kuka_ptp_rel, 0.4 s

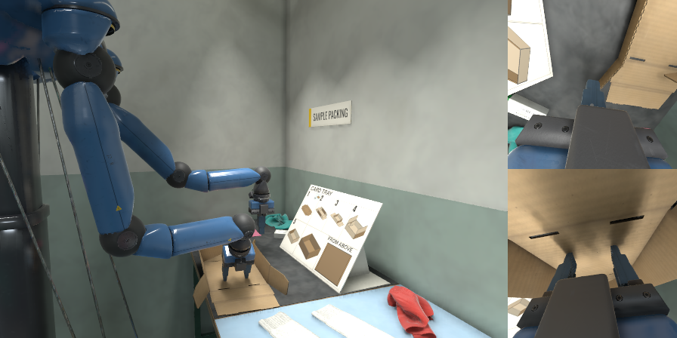R joints -11 3 88 29 -81 107, 460 -30 20, 7 50 -86, -99 13 0, 60. L joints -6 36 58 0 -95 -91, 633 154 95, -1 0 -100, -99 13 1, 0. Torso joints 742. Base. Camera 155 -943 462, 38 92 -10, 93 -38 -1

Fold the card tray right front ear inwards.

L: PTP_REL {A1 0.03, A2 0.15, A3 -2.23, A4 0.00, A5 2.08, A6 -0.03}
L: GRIP(0.2)
